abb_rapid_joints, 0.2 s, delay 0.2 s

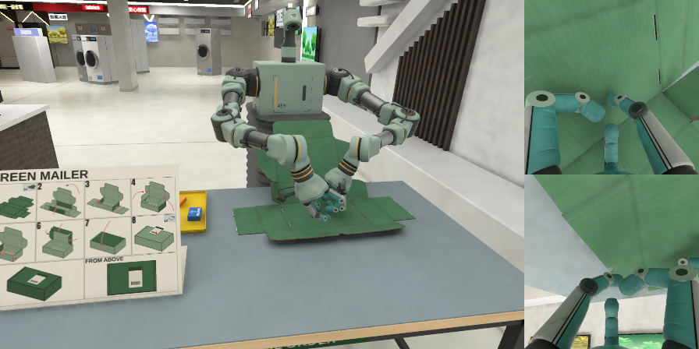R joints 75 17 -76 56 -112 80 63, 657 -41 63, 13 45 -88, -64 72 28, 17, tips 0 11 139, 17 9 109, -17 10 108. L joints 72 26 -89 90 -108 69 -41, 498 2 17, -6 -48 -87, 18 -87 47, 9, tips 0 0 146, 16 -9 108, -17 -10 108. Torso joints 325. Base. Camera 1438 -387 553, -90 18 -39, 19 98 2
T_ROB_R: MoveAbsJ [75.1,16.8,-76.3,55.9,-111.9,79.6,62.9], vmax, fine, tool0;
T_ROB_R: g_MoveTo 16.9;
T_ROB_R: Set_thumb [0.0,11.0,139.3];
T_ROB_R: Set_index [17.0,9.3,108.8];
T_ROB_R: Set_middle [-16.5,9.6,108.3];
T_ROB_L: MoveAbsJ [72.1,26.2,-88.9,89.7,-107.7,69.4,-41.0], vmax, fine, tool0;
T_ROB_L: g_MoveTo 9.5;
T_ROB_L: Set_thumb [0.0,-0.1,146.3];
T_ROB_L: Set_index [16.5,-9.3,108.4];
T_ROB_L: Set_middle [-16.6,-9.9,108.1];
Set_torso [325.4];
Set_base [0.0,0.0,0.0];

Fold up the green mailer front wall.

T_ROB_R: MoveAbsJ [75.3,16.2,-76.4,54.4,-111.5,80.0,61.8], vmax, fine, tool0;
T_ROB_R: g_MoveTo 9.9;
T_ROB_R: Set_thumb [0.0,1.0,146.1];
T_ROB_R: Set_index [17.0,9.4,108.7];
T_ROB_R: Set_middle [-16.4,9.5,108.2];
T_ROB_L: MoveAbsJ [71.1,25.5,-89.6,88.0,-107.9,69.2,-41.5], vmax, fine, tool0;
T_ROB_L: g_MoveTo 11.6;
T_ROB_L: Set_thumb [0.0,3.6,149.4];
T_ROB_L: Set_index [16.6,-9.4,108.7];
T_ROB_L: Set_middle [-16.6,-9.9,108.0];
Set_base [0.2,0.0,0.0];
